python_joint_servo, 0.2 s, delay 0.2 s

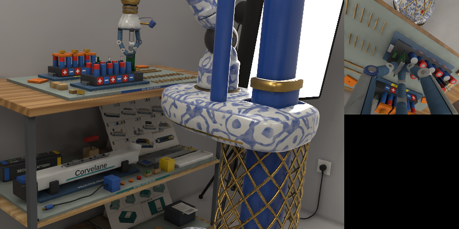R joints -68 33 -77 112 36 65 -114, 450 61 991, -1 0 -100, 0 100 0, 4, tips 0 -17 146, 6 3 146, -5 3 146. Torso joints 519. Base. Camera -839 1209 1186, 65 -72 -24, -73 -68 5
arm.servo_j([-1.191, 0.584, -1.344, 1.960, 0.632, 1.128, -1.984])
arm.gripper.move(0.004)
arm.move_thumb(0.000, -0.017, 0.146)
arm.move_index(0.006, 0.003, 0.146)
arm.move_middle(-0.005, 0.003, 0.146)
torso.move(0.519)
base.move(0.000, 0.000, 0.000)

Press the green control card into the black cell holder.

arm.servo_j([-1.191, 0.587, -1.340, 1.964, 0.635, 1.121, -1.984])
arm.move_thumb(0.000, -0.002, 0.139)
arm.move_index(-0.012, -0.007, 0.133)
arm.move_middle(0.012, -0.007, 0.133)
